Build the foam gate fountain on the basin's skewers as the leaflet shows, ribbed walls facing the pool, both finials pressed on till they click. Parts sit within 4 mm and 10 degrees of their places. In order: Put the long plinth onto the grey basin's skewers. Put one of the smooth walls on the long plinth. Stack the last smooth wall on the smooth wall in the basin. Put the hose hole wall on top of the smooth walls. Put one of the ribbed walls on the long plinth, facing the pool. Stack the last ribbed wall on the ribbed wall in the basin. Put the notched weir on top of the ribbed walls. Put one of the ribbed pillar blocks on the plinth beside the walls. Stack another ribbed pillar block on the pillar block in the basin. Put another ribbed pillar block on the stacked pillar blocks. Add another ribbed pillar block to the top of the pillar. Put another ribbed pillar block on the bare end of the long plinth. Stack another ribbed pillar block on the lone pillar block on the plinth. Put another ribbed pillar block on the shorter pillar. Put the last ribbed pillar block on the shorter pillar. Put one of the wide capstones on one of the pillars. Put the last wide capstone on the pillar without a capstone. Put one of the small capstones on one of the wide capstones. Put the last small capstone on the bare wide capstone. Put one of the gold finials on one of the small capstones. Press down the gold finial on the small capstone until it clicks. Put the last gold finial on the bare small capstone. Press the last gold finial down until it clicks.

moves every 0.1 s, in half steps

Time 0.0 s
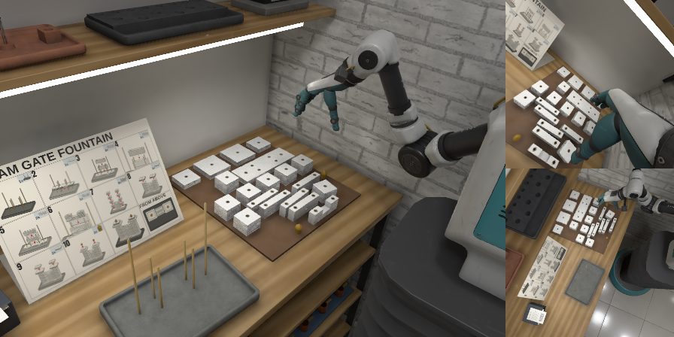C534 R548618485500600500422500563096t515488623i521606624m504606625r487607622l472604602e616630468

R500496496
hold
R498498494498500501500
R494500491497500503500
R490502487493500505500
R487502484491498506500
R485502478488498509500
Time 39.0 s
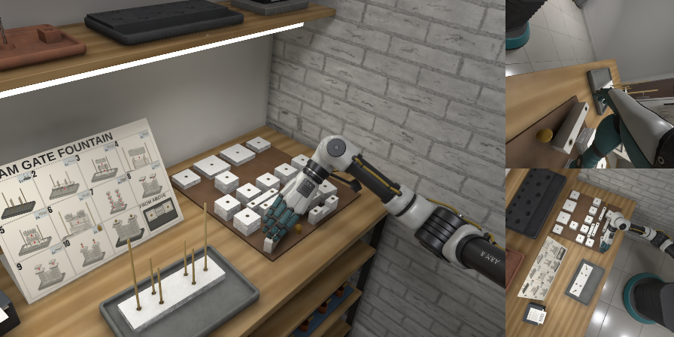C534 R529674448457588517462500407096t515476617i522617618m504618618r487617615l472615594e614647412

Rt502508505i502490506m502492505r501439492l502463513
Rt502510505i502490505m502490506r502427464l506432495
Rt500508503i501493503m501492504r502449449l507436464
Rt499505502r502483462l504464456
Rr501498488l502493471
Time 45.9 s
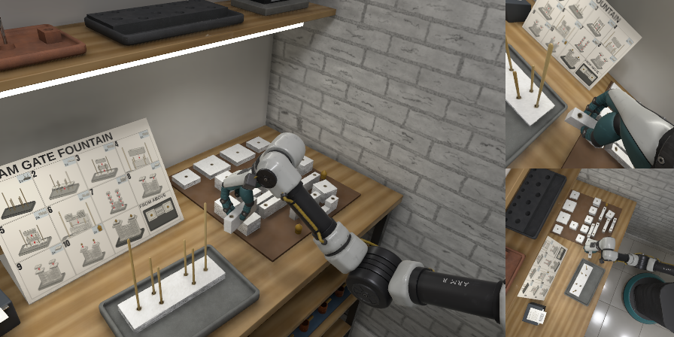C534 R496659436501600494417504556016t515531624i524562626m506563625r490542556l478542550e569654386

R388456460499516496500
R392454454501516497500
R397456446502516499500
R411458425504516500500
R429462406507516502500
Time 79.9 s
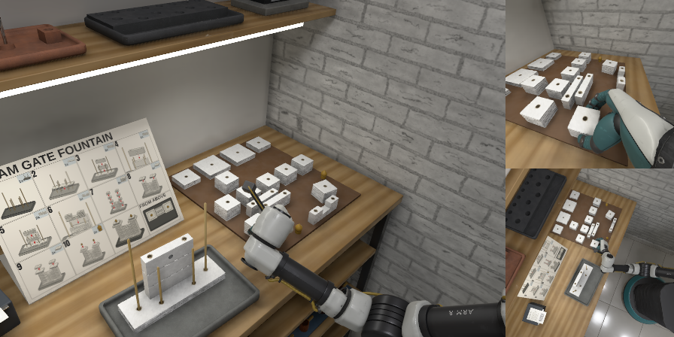C534 R515682451458581541570500571049t515516624i523579625m507580625r490543556l478542551e579674373

Rt501500500i500499500m500499500r501499500
R501498497t500498500i500502500m500502500
Rt500496500i500504500m500504500r500499500
Rt500492500i500508500m500509500r500499502l500499501
R501496497i500507500m500507500r499499504l501497503
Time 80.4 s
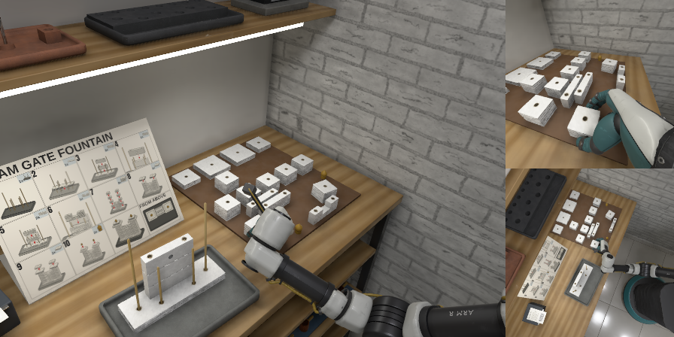C534 R515683451458581541570500571063t515508625i524586626m507587625r491541557l478541551e580675372

Rt500496500i500503500m500503500l501498505
Rr500499506l500499503
Rl500500502
Rr500500504l500500502
Rr500500502
Rr500500502l500500502
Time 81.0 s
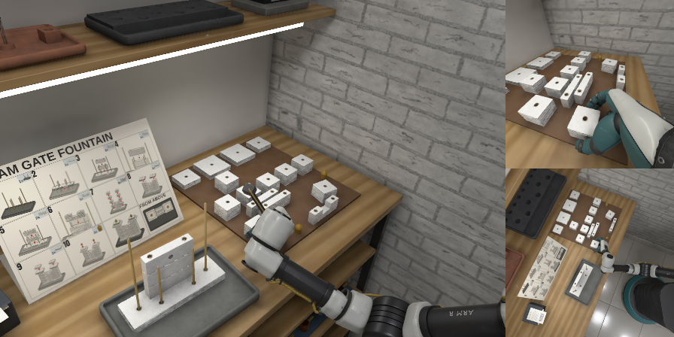C534 R515683451458581541570500571066t515506625i524587626m507588625r490540564l478539556e580675372

hold
R500488500l500500502
R495476504
R490464508l501500501
R489460511
R489456511
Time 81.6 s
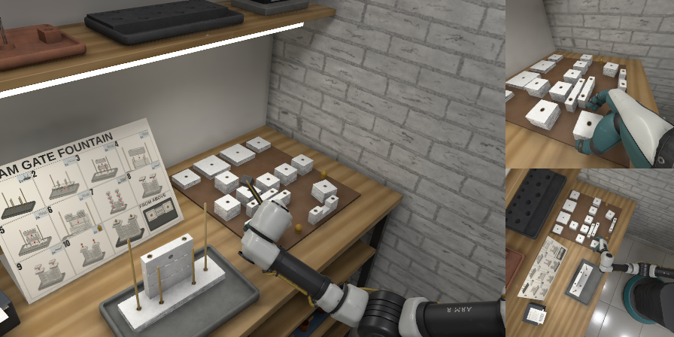C534 R513677452458581541570500571066t515506625i524587626m507588625r490540566l479539559e577672374

R489456511
R492462507
R495476504
R500492500
hold
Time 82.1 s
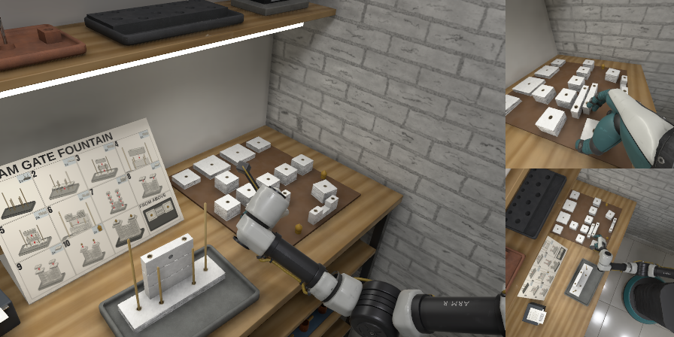C534 R511671455458581541570500571066t515506625i524587626m507588625r490540566l479539559e573668376

hold
Rt500499500i500502499
Rt500489500i500514497m499507499r499500506l500499502
Rt500473494i499525492m499517496r498507527l500500517
Rt498467488i498533486m498534488r496544547l497519540
Rt500471484i498529485m498533486r498578535l492561538
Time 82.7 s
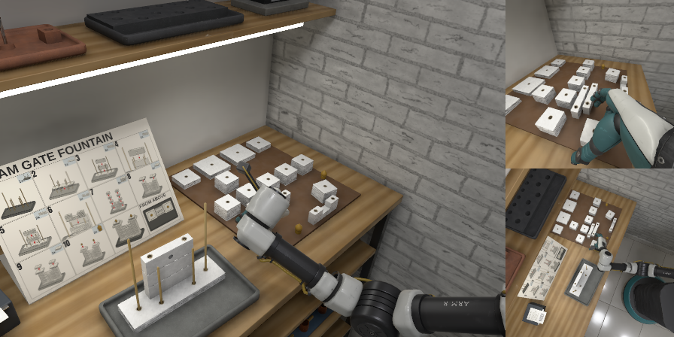C534 R511671455458581541570500571096t515481620i523612618m506607621r489550597l479540580e573668376

Rt499483488m498522489r499579509l490580509
Rt501492492i499507495m499511493r499543493l491561486
Rr500516493l499527483
Rm500502498r500507496l501508492
R507496508t500508507i500494505m500493506r500499503l504498502
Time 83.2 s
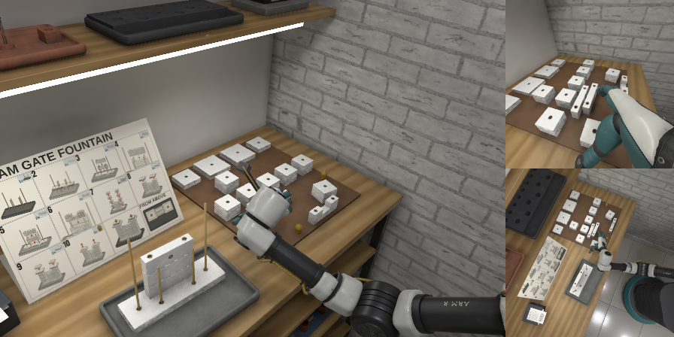C534 R511671455458581541570500571096t515464607i521630607m504631608r487628607l469622587e573668376

R518498529497500499500t500511509i500493506m500489509r500497504
R532500554t500508507m500494505r500495504l501498503
R543502571497500499500t500502501i500494504m500495503r500494504l501497503
R549504575i500495503
R548504573t500500499
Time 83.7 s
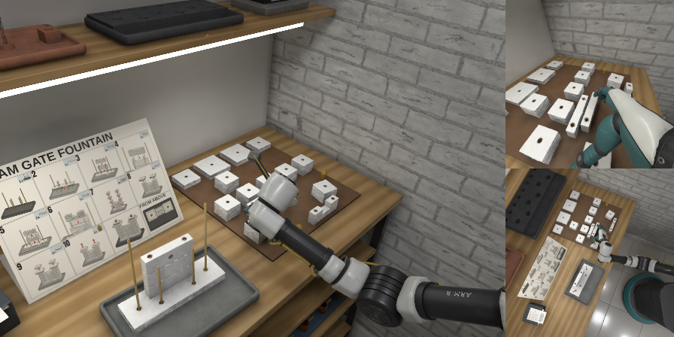C534 R519673469459582539570501571096t515473614i521620615m504620616r488621613l472616594e579665385

R544502562502500499500t500501501i500499501m500499501
R533500547t500502501
R522500528
Rt500499499i500499501m500499500
R504496499t500503502i500496502m500498501
